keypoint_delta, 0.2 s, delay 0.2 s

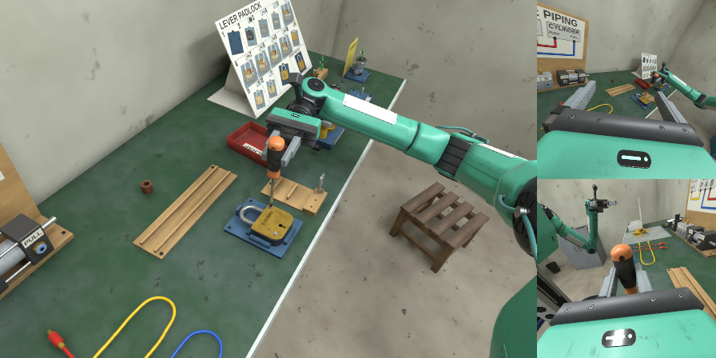R 48 483 560, -40 12 -91, -91 4 41, 32. L -83 359 66, -22 7 97, 96 -15 23, 110. Base. Camera 675, 5 70 71, 100 -7 0

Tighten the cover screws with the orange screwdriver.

R525503483419502539482499522 L500500500500500501500500501 B500500500
